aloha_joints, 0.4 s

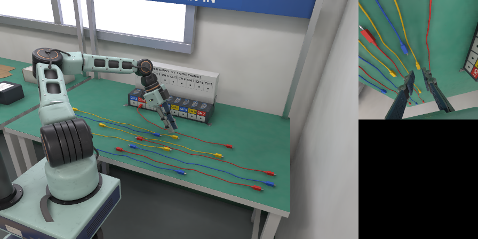R joints -53 75 -82 100 52 61 57, 528 -104 58, -2 -50 -86, 100 -5 0, 26. Torso joints 291. Base. Camera -407 -434 674, 82 26 -50, 34 -94 6
[-0.924, 1.312, -1.434, 1.751, 0.899, 1.065, 0.989, 0.19, 0.291, 0.000, 0.000, 0.000]

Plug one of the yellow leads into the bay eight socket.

[-0.909, 1.337, -1.386, 1.754, 0.929, 1.017, 0.987, 0.19, 0.291, 0.000, 0.000, 0.000]
